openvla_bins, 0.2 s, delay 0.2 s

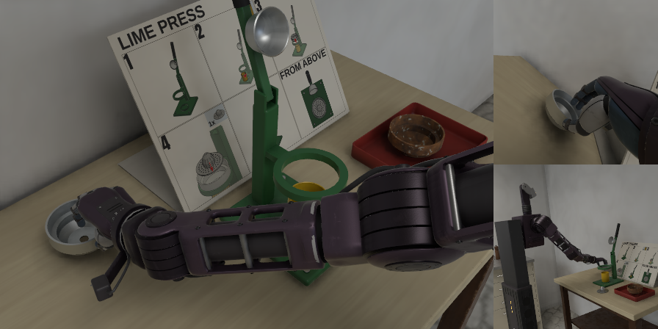R -217 94 766, -35 42 84, -61 -78 14, 26, tips 13 20 104, 17 59 105, 3 59 106, -11 59 102, -23 61 91. Base. Camera 630, 0 -76 -65

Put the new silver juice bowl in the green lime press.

128 130 129 128 128 128 83 128 128 128 128 128 128 128 128 128 128 128 128 128 128 128 128 128 128
